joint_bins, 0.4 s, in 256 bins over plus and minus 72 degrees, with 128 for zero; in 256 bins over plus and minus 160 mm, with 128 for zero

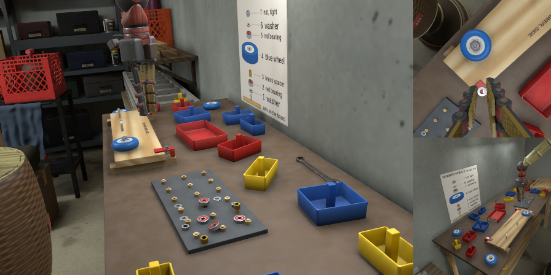R joints -2 -3 30 106 -1 47 52, 490 17 158, 0 -1 -100, 76 65 -1, 15. Torso joints 210. Base. Camera 274 -959 387, 35 88 -31, 92 -39 -7

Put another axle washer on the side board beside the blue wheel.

108 128 128 128 128 128 139 22 128 128 128 128
